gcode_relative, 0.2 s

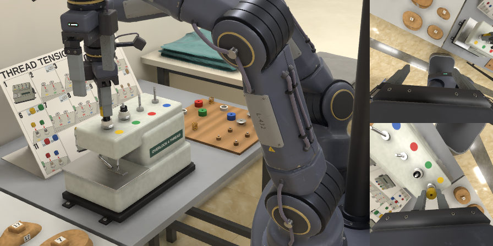R 534 -42 242, 0 0 -100, -59 81 0, 26. L 424 223 430, 0 0 -100, 0 -100 0, 110. Base. Camera -12 1118 808, 27 -86 -43, -96 -28 -3

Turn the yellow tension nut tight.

T1 G91 G1 X0.0 Y0.0 Z0.0 A0.0 B0.0 C-0.5 S40.8
